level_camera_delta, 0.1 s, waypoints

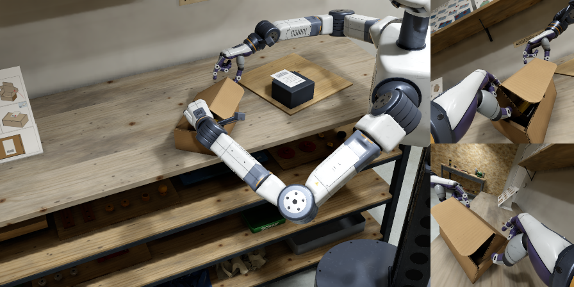R 4 964 1635, -32 86 -40, -91 -39 -12, 40, tips 15 9 124, 15 85 125, 6 44 74, -10 40 66, -22 39 59. L -70 986 1432, 0 74 67, 42 60 -67, 31, tips 15 -15 124, 15 -80 126, 6 -43 70, -9 -40 62, -22 -39 56. Base. Camera 1121, -2 61 79, 100 3 0

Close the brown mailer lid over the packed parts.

R507492503505519482501t500500500i500500500m500500500r500500500l501500500 L499501500500500500484t501499500i500506500m500500498r499499497l501499499 B500500500
